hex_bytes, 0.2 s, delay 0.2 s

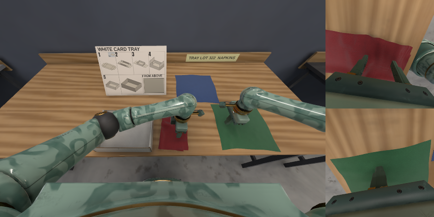R 359 534 290, 0 100 1, 1 -1 100, 0. L 81 527 244, -1 100 -1, -6 -1 -100, 65. Base. Head 0 54. Camera 570, 0 81 58, 100 0 0

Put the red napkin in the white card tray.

800800800800800800FD178372C87D7F580180359B800800800800800
